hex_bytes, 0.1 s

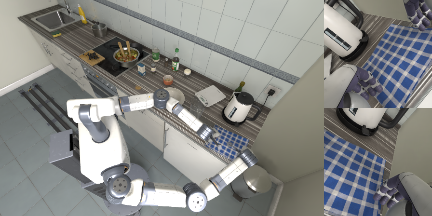R 487 967 358, -3 100 -3, 71 4 70, 39, tips 15 20 124, 21 74 126, 4 74 125, -12 74 122, -28 76 109. L 328 957 460, -4 100 -1, -83 -4 -56, 40, tips 15 -20 124, 21 -74 126, 4 -76 125, -12 -74 122, -28 -76 109. Base. Camera 1928, 1 80 60, 100 -1 0

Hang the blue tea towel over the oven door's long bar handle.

8008068418008008009A57FA7CA8088008178028008008008008008008008008008037FE861800800800B06800800800800800800800800800800800800800800800800800800
